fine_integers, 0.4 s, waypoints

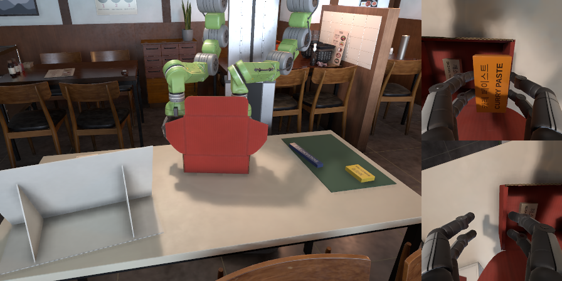R 453 -324 112, 0 1 -100, 1 100 1, 59, tips 19 -38 147, 18 37 147, -18 37 147, -18 -38 147. L 468 -89 115, 0 1 -100, 2 100 1, 55, tips 18 35 146, 18 -36 146, -18 -36 146, -18 36 146. Base. Camera 1541 -156 622, -90 -3 -44, -3 100 -1
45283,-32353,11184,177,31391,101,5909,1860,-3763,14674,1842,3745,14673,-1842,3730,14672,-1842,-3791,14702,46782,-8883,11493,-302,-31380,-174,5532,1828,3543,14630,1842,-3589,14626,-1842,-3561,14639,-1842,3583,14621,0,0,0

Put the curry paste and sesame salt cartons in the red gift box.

44344,-36334,11564,185,31416,-28,5970,1860,-3770,14674,1842,3775,14677,-1842,3780,14676,-1842,-3759,14699,47516,-12943,5361,-297,-31422,-51,4041,1827,3113,14567,1842,-3075,14547,-1842,-3048,14556,-1842,3056,14555,-20,12,-1
